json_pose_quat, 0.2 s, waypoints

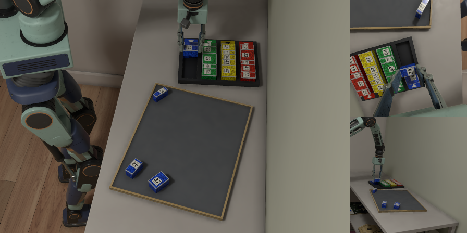R 502 -56 83, 0 0 -100, -95 30 0, 49. Base. Camera 113 -1249 1288, 17 59 -79, 97 -25 2
{"arm": {"position": [0.502, -0.056, 0.083], "rotation": [0.001, -0.591, 0.807, 0.000], "gripper": 0.049}, "base": [0.000, 0.000, 0.000]}

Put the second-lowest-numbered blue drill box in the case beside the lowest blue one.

{"arm": {"position": [0.502, -0.056, 0.078], "gripper": 0.043}}
